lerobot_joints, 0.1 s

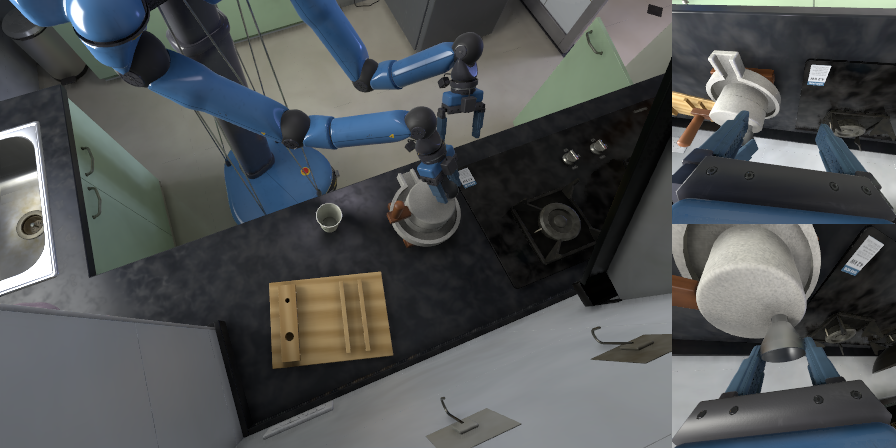R joints -37 53 60 -19 -79 29, 718 168 193, 63 7 -77, -10 99 0, 55. L joints 23 32 103 33 -109 -37, 630 322 192, 50 -35 -79, 55 84 -2, 94. Torso joints 598. Base. Camera 781 -318 1036, -23 23 -95, 70 71 0
{"right_j1.pos": -36.5, "right_j2.pos": 53.3, "right_j3.pos": 60.0, "right_j4.pos": -19.0, "right_j5.pos": -78.7, "right_j6.pos": 28.6, "right_grip.pos": 59, "left_j1.pos": 22.8, "left_j2.pos": 31.8, "left_j3.pos": 102.7, "left_j4.pos": 33.1, "left_j5.pos": -108.8, "left_j6.pos": -37.5, "left_grip.pos": 100, "t1.pos": 597.5, "forward.pos": 0.0, "left.pos": 0.0, "turn_left.pos": 0.0}

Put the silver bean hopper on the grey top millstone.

{"right_j1.pos": -36.5, "right_j2.pos": 52.9, "right_j3.pos": 59.3, "right_j4.pos": -19.1, "right_j5.pos": -77.7, "right_j6.pos": 29.0, "right_grip.pos": 45, "left_j1.pos": 22.8, "left_j2.pos": 31.8, "left_j3.pos": 102.7, "left_j4.pos": 33.1, "left_j5.pos": -108.8, "left_j6.pos": -37.5, "left_grip.pos": 100, "t1.pos": 597.5, "forward.pos": 0.2, "left.pos": -0.1, "turn_left.pos": 0.0}
